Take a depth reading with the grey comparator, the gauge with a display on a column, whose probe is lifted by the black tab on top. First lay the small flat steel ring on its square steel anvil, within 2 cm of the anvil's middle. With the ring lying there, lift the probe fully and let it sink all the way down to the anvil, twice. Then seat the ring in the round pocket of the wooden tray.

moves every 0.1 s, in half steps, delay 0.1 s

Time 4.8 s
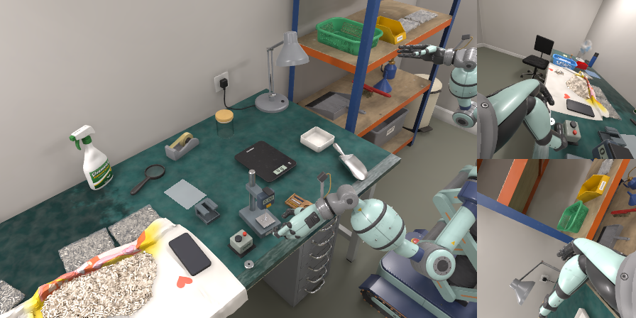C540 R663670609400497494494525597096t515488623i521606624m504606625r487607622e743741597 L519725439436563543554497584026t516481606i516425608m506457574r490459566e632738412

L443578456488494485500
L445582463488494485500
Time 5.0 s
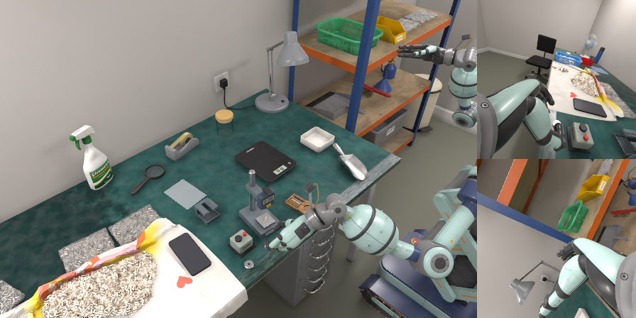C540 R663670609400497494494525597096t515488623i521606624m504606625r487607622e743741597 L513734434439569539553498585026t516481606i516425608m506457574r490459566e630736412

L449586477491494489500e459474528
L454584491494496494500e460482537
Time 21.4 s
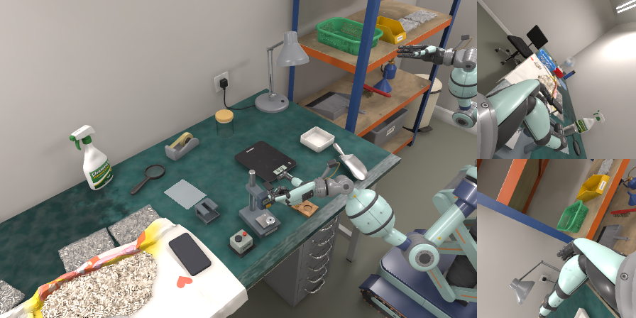C540 R663671609400497494494525597096t515488623i521606624m504606625r487607622e744741597 L519713473420507559558486580027t516482606i516424607m506456574r490460566e633752429

hold
hold
hold
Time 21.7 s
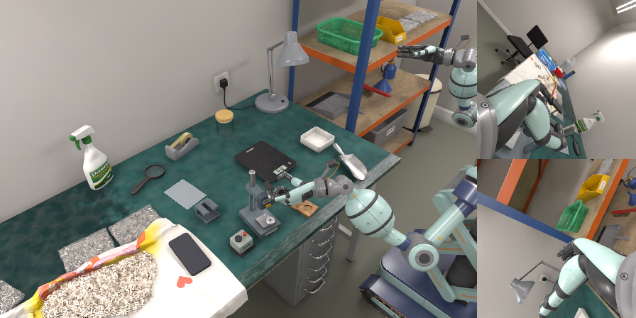C540 R663671609400497494494525597096t515488623i521606624m504606625r487607622e744741597 L519713473420507559558486580027t516482606i516424608m506456574r490460566e633752429

Li501505498
hold
L509486497
L508498496
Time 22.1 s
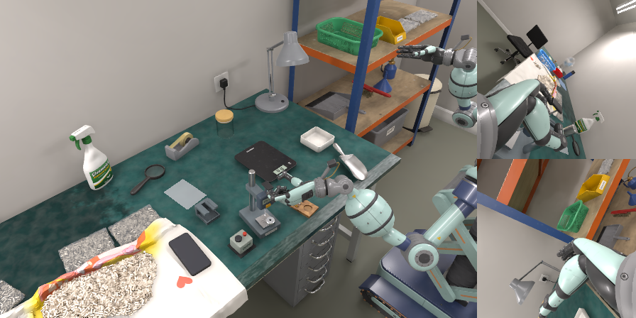C540 R663671609400497494494525597096t515488623i521606624m504606625r487607622e744741597 L519713473420507559558486580027t516482606i516424608m506456574r490460566e633752429

L507510498i501506497
L506520500
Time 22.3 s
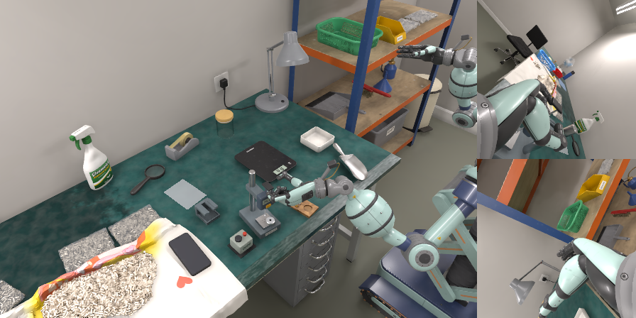C540 R663671609400497494494525597096t515488623i521606624m504606625r487607622e744741597 L519714472420506559558486580027t516482606i516424607m506456574r490460566e634752430

L506522502i501506498e499504510
L506518502
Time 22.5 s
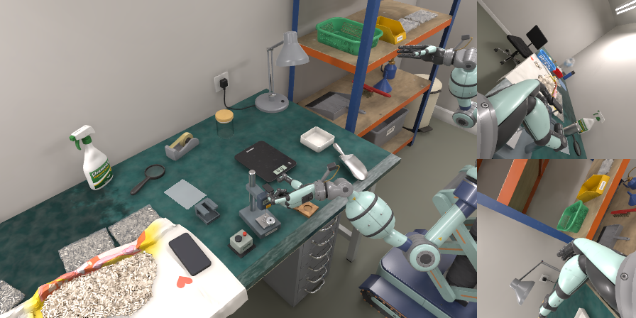C540 R663671609400497494494525597096t515488623i521606624m504606625r487607622e744741597 L519717472420506559558487580026t516482606i516424607m506456574r490460566e635753430

L504514501
L504512501
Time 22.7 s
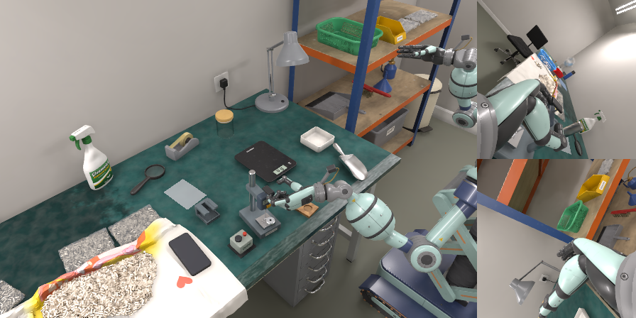C540 R663671609400497494494525597096t515488623i521606624m504606625r487607622e744741597 L519718472419506559558487580026t516482606i516425607m506456574r490460566e636754430

L506510502i501505499
L504510499
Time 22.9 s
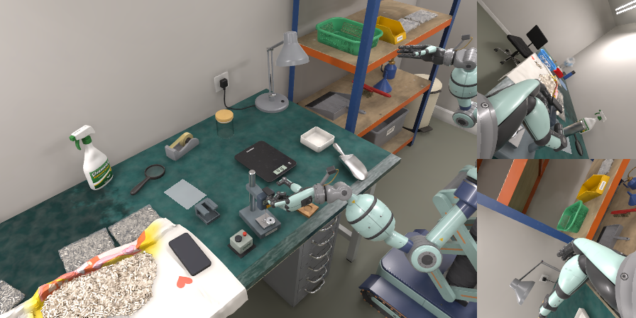C540 R663671609400497494494525597096t515488623i521606624m504606625r487607622e744741597 L519720472419506559558488580026t516482606i516425607m506456574r490460566e636754430

L504510499
hold
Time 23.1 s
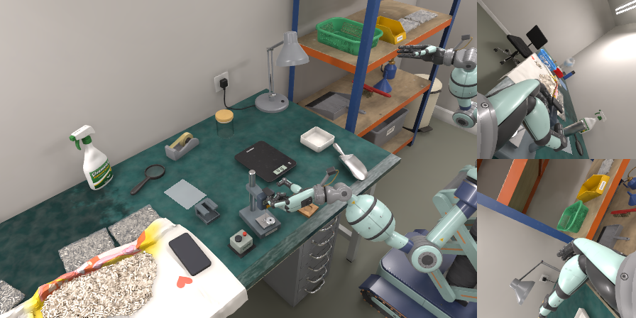C540 R663671609400497494494525597096t515488623i521606624m504606625r487607622e744741597 L519720472420506559558488580026t516482606i516426607m506456574r490460566e637755430

L504506499
L503498499i501502500
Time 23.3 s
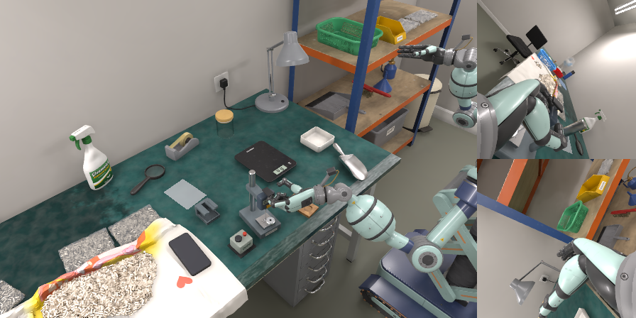C540 R664671609400497494494525597096t515488623i521606624m504606625r487607622e744741597 L519721473420506559558488580025t516482606i517428606m506456574r490460566e637755430

L503486499i500501500
L503476499i500499501
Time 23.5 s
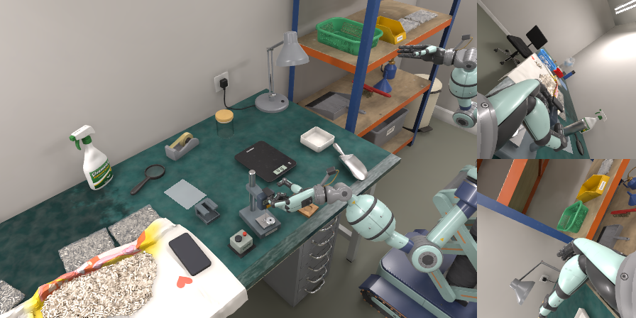C540 R663671609400497494494525597096t515488623i521606624m504606625r487607622e744741597 L519720473420507559558488581024t516482606i517428606m506456574r490460566e637755430

L503468497
L503466497i500499501e476482503
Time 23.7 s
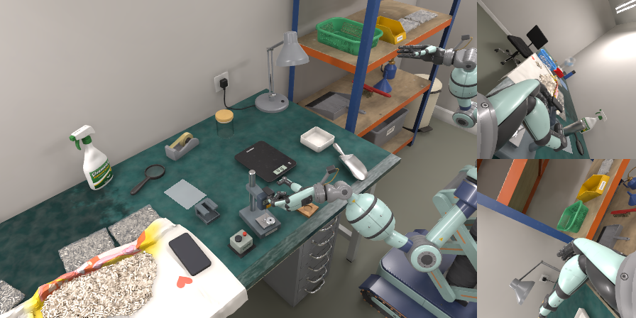C540 R663671609400497494494525597096t515488623i521606624m504606625r487607622e744741597 L519719473420507559558487581025t516482606i517428607m506456574r490460566e636754430

L504466495i500499500
L504468495i500499500
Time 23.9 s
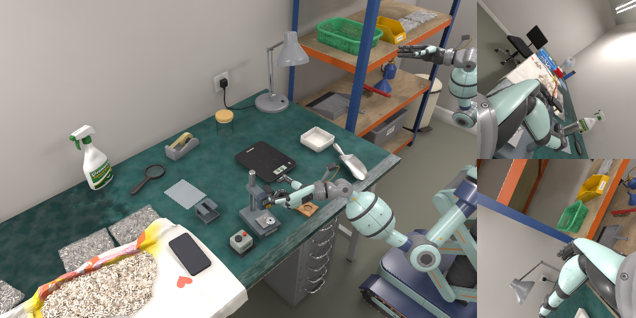C540 R663671609400497494494525597096t515488623i521606624m504606625r487607622e744741597 L519716473419507559558487581025t516482606i516426608m506456574r490460566e635753430

L503468497i500499500
L503472497
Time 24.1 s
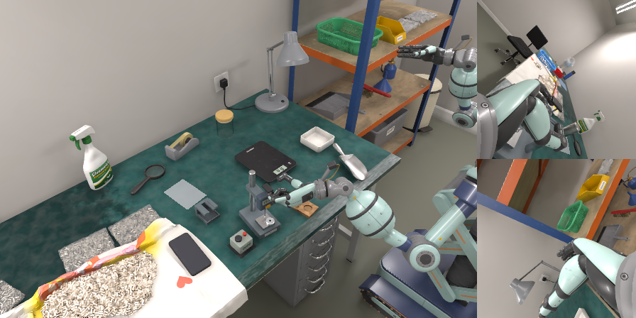C540 R663671609400497494494525597096t515488623i521606624m504606625r487607622e744741597 L519715472419507559558487581026t516482606i516425608m506456574r490460566e634752429

L505478497
Li501502499
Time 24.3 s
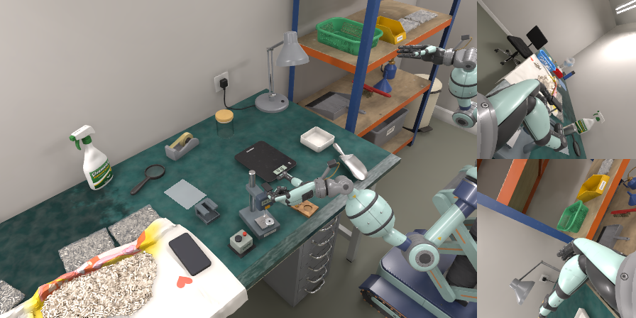C540 R663671609400497494494525597096t515488623i521606624m504606625r487607622e744741597 L519713472419507559558487581027t516482606i516423608m506456574r490460566e633752429

Li501503499
Li501504498
hold
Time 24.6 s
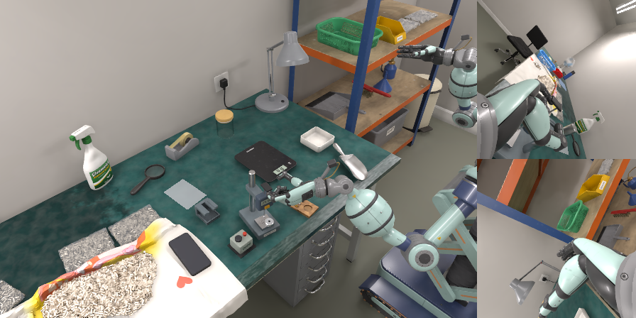C540 R663671609400497494494525597096t515488623i521606624m504606625r487607622e744741597 L519713473420507559558486580027t516482606i516422608m506456574r490460566e633751429

Li501505498
hold
Li501506498
Li502506498
L508488496
L507498498i502506498
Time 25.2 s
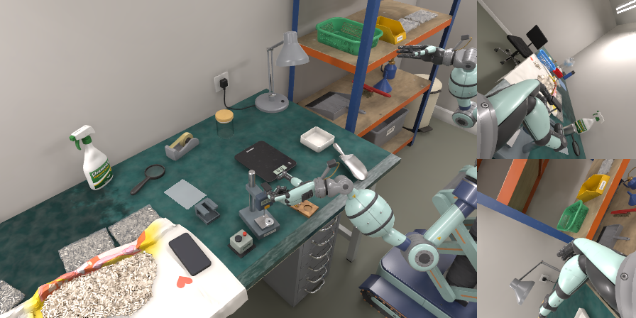C540 R663671609400497494494525597096t515488623i521606624m504606625r487607622e744741597 L518713472420506559558486580027t516482606i516423608m506456574r490460566e633751429

L507510498i502506498
L506520500i502506498
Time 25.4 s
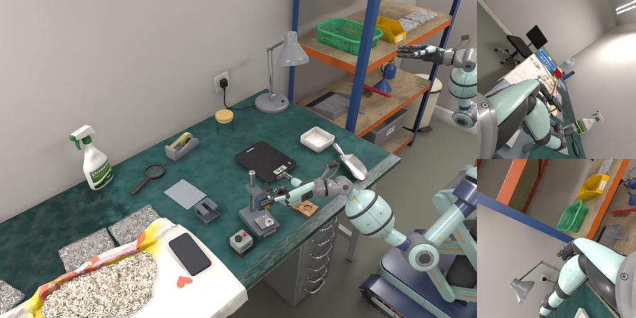C540 R663671609400497494494525597096t515488623i521606624m504606625r487607622e744741597 L518714472420506559558487580027t516482606i516424608m506456574r490460566e633752429

L506520502
L505518504i502506498
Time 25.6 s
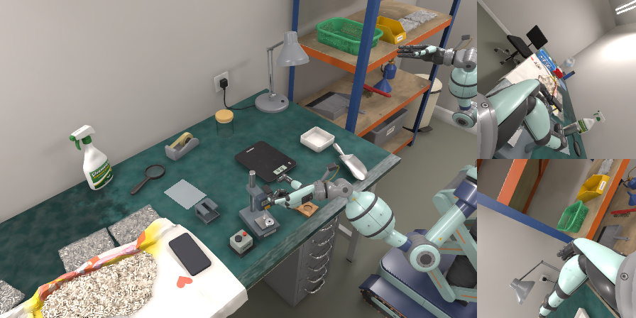C540 R663671609400497494494525597096t515488623i521606624m504606625r487607622e744741597 L519716472420506559558487580026t516482606i516424607m506456574r490460566e635753430

L503514503
L503512503e495500509
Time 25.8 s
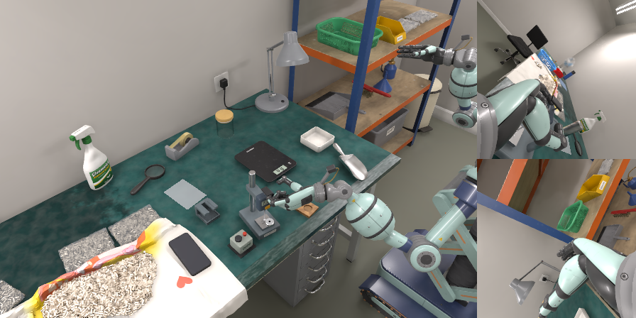C540 R663671609400497494494525597096t515488623i521606624m504606625r487607622e744741597 L518718472419506559558487581026t516482606i516424607m506456574r490460566e636754430

L506512502
L506510502
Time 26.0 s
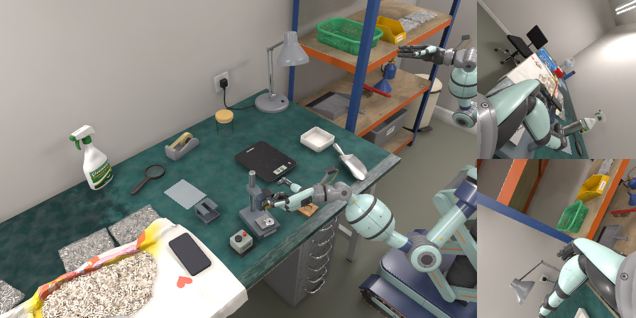C540 R663671609400497494494525597096t515488623i521606624m504606625r487607622e744741597 L518720472419506559558488581026t516482606i516425607m506456574r490460566e636754430

L507512498
L514522484497500497500
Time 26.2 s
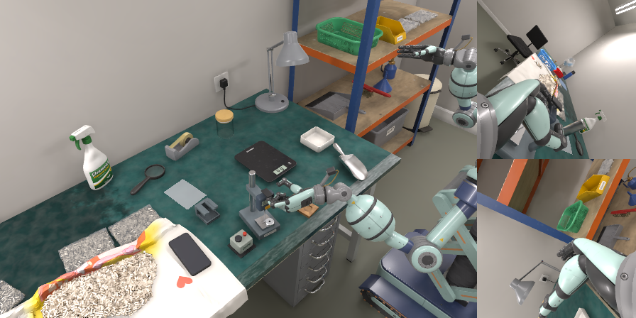C540 R663671609400497494494525597096t515488623i521606624m504606625r487607622e744741597 L519720472420506559558488580026t516482606i517426607m506456574r490460566e637755430

L521534469494498492500i500503500
L518540470489494482500i499499501
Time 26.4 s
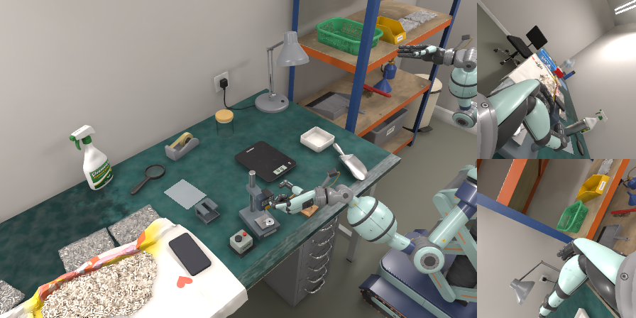C540 R664671609400497494494526596096t515488623i521606624m504606625r487607622e744741597 L520722471420507559558489581024t516482606i518429606m506456574r490460566e638755429

L509538480485492474500i499496501e482482490
L502534488482492471500i499496501
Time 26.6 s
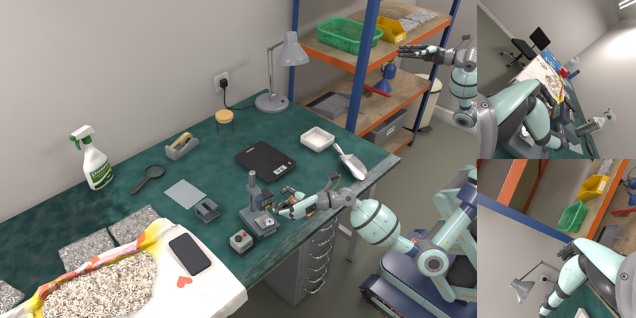C540 R664671609400496494494525597096t515488623i521606624m504606625r487607622e744741597 L522727468419515557555488582024t516482606i517429607m506456574r490460566e640756427

L499532489481492468500
L499530489481492468500
